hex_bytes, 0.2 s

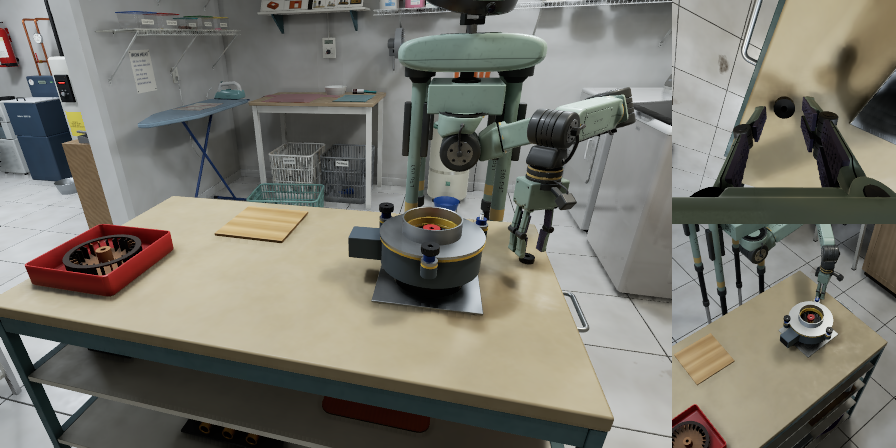R 402 411 756, 0 100 0, -98 0 -18, 45. Base. Camera 456, -1 42 91, 100 3 0

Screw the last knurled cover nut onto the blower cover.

7FF7FF85D8008008009F3800800800
